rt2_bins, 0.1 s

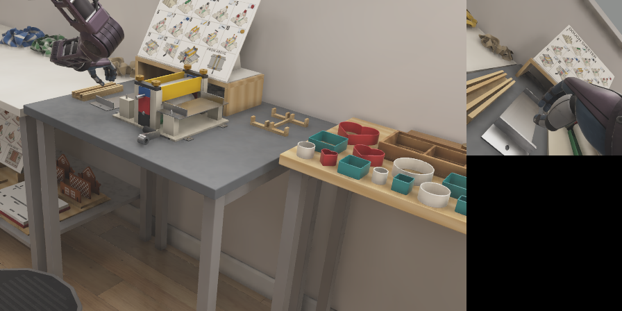R 470 27 907, 45 0 -89, 89 3 45, 14, tips 12 26 104, 17 53 105, 3 52 105, -11 53 102, -23 54 91. Base. Camera -628 -1287 1415, 75 53 -40, 61 -79 8

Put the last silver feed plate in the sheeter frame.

0 128 129 122 128 129 126 212 128 128 128 128 128 128 128 128 128 128 128 128 128 128 128 128 128 128
